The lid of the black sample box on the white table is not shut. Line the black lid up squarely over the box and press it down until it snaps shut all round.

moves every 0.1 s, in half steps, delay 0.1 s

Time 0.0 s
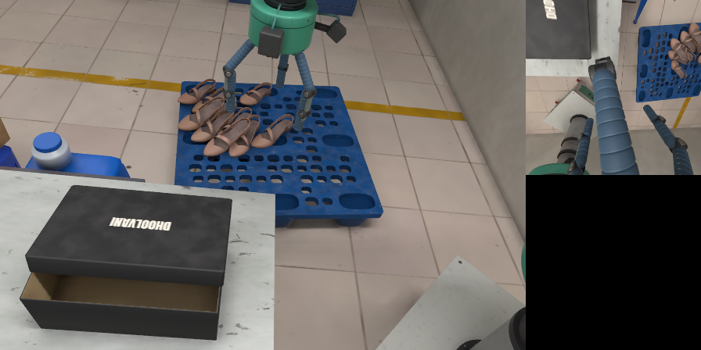C546 R515614401500600500432500573128e582438366

hold
R494504500498500500500
R486510501496500502494
R472524504490498505500
R458538506484498507484
R440554508478498507500
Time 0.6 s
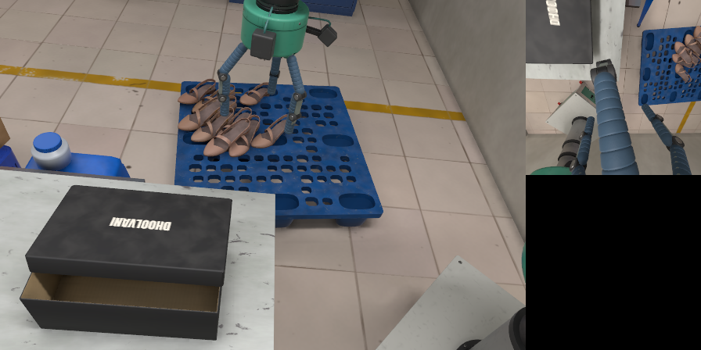C546 R509620402498600493431503572111e578444370

R428562506475496510473
R422566509473496512500
R420570509473496514465
R420572507473496514500
R422572507471496514467
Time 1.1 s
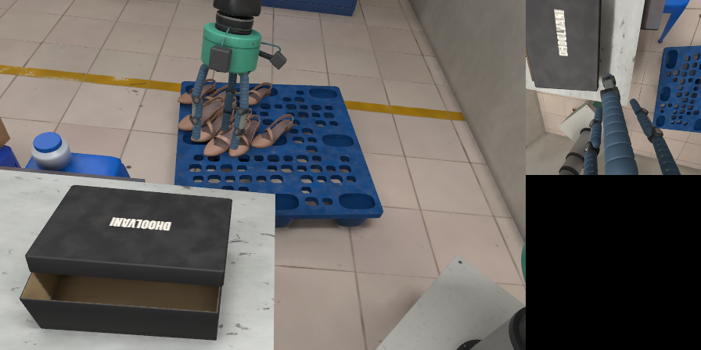C546 R490636404491595471428514568063e567463382

R424572507471496514500
R426572504471498514500
R428570498469498516490
R432572498467498516500
R440566496469498516500
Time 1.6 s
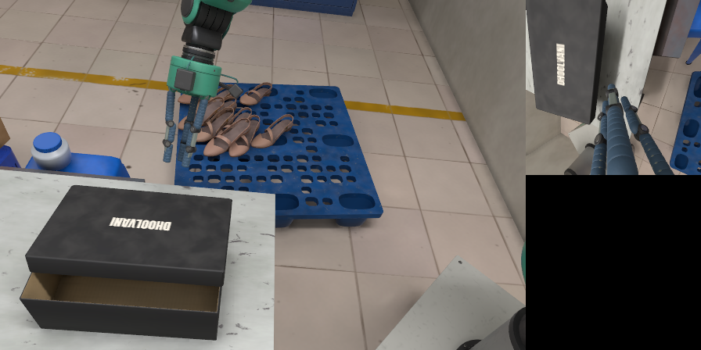C546 R468657404483580442423526558030e554506397

R453558493471498514500
R463550490473498514500
R471546488475498514500
R479540485477498511500
R485532485479500511500
